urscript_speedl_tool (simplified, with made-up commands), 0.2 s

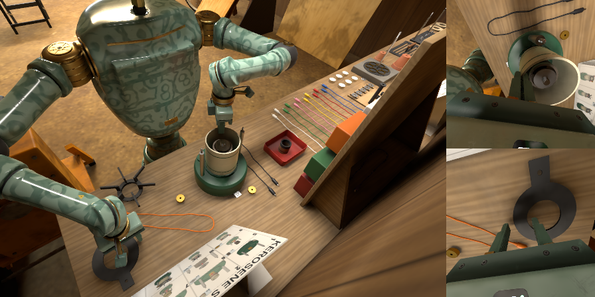R -239 716 198, 0 100 -1, -80 0 -60, 46. L 24 547 525, 0 100 0, 13 0 -99, 3. Base. Camera 746, 5 78 63, 100 -6 0

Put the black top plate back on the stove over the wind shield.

right: speedl(in_tool([0.002, 0.001, 0.016, 0.00, 0.00, 0.04]), a=5)
right: rq_move(147)
left: speedl(in_tool([0.001, -0.003, 0.008, -0.01, 0.01, 0.00]), a=5)
left: rq_move(255)
set_base([0.000, 0.000, 0.00])
